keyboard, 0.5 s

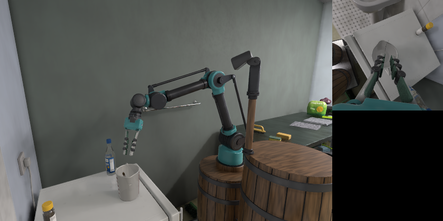R -189 365 789, -15 88 -44, -98 -9 17, 17. Camera 590, 0 20 98, 100 2 0

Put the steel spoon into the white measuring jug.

> d1 r15 w3 z74
